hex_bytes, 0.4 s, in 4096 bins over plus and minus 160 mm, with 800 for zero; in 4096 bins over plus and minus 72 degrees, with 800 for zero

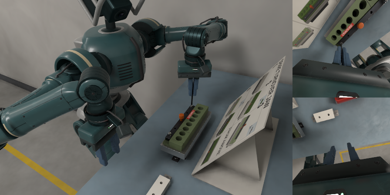R -122 427 390, -1 100 0, -54 0 -84, 38. L 144 440 687, 0 100 2, -100 0 6, 5. Base. Camera 586, -4 55 83, 100 6 0

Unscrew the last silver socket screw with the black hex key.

800800800800800800A878017FF8478008007E5FFF800800800
